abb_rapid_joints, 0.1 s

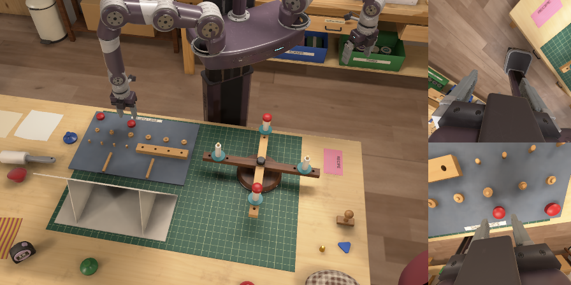R joints 103 71 -5 112 -4 3 -64, -19 -533 80, 0 1 -100, -57 -82 -1, 49. L joints 35 2 31 121 0 27 -35, 284 344 314, 0 0 -100, 0 -100 0, 94. Torso joints 949. Base. Camera 1168 -665 1311, -57 25 -78, 42 91 -1
T_ROB_R: MoveAbsJ [102.9,71.2,-5.0,111.6,-3.8,3.0,-64.3], vmax, fine, tool0;
T_ROB_R: g_MoveTo 49.1;
T_ROB_L: MoveAbsJ [34.8,2.0,30.7,120.6,-0.1,26.8,-34.7], vmax, fine, tool0;
T_ROB_L: g_MoveTo 94.0;
Set_torso [949.3];
Set_base [0.0,0.0,0.0];

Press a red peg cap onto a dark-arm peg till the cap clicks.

T_ROB_R: MoveAbsJ [102.7,70.9,-4.7,112.1,-4.6,2.4,-63.4], vmax, fine, tool0;
Set_base [-0.1,0.0,0.0];
